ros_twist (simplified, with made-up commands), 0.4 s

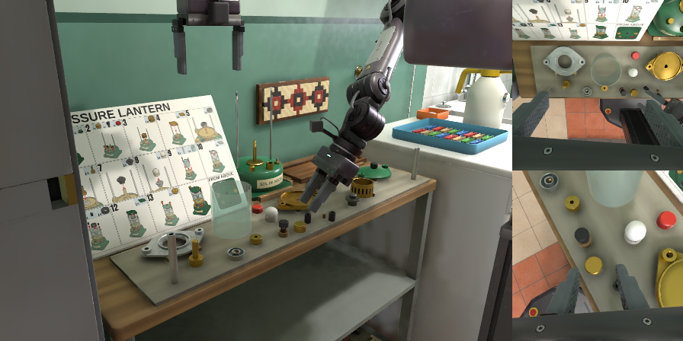R 306 115 71, 23 52 -82, 91 -42 -2, 41. L 434 275 361, 2 0 -100, -9 -100 0, 110. Base. Camera -243 740 433, 72 -61 -33, -65 -76 0

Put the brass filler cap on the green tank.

right_twist: {linear: {x: -0.012, y: 0.021, z: -0.022}, angular: {x: 0.02, y: -0.03, z: 0.07}}
right_gripper: {position: 0.041}
left_twist: {linear: {x: 0.000, y: 0.000, z: 0.000}, angular: {x: 0.00, y: 0.00, z: 0.00}}
left_gripper: {position: 0.110}
cmd_vel: {linear: {x: 0.000, y: 0.000}, angular: {z: 0.000}}
